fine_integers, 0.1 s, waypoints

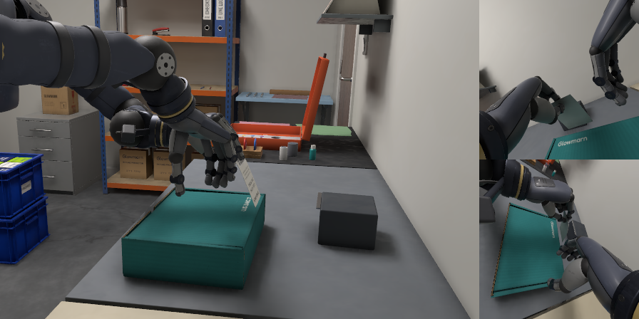R 551 -102 162, 0 0 -100, 54 84 0, 55, tips 15 12 124, 21 82 126, 4 82 125, -13 83 122, -27 84 110. L 599 38 174, 77 -5 -64, -64 -12 -76, 0, tips 16 -45 121, 17 -53 124, 6 -45 63, -11 -43 56, -22 -42 51. Base. Camera 708 -820 386, -12 96 -24, 99 13 3
55109,-10161,16166,8878,30123,25,5538,1516,1161,12439,2051,8207,12556,401,8191,12536,-1279,8269,12156,-2737,8410,10951,59857,3751,17402,-18086,16443,-8939,0,1578,-4501,12085,1668,-5282,12436,638,-4492,6273,-1051,-4253,5587,-2216,-4173,5073,0,0,0

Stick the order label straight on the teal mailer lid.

55102,-10164,16185,8978,30099,-7,5512,1509,1171,12440,2048,8188,12555,401,8135,12528,-1278,8286,12157,-2734,8345,10942,54181,678,17279,-18013,16209,-9056,0,1975,-7023,10649,2458,-1868,10127,631,-4425,6425,-1025,-4240,5617,-2164,-4178,5100,2,-1,4
